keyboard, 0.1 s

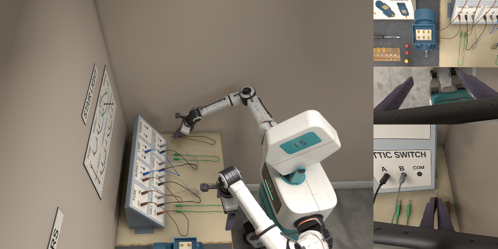R -105 1546 1222, -49 86 13, 22 -2 98, 10. L 121 1198 562, 0 100 0, -17 0 99, 128. Base. Camera 2427, -2 76 65, 100 2 0

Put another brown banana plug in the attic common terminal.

R> a7 r12 s9 k1 q3 l5 x10
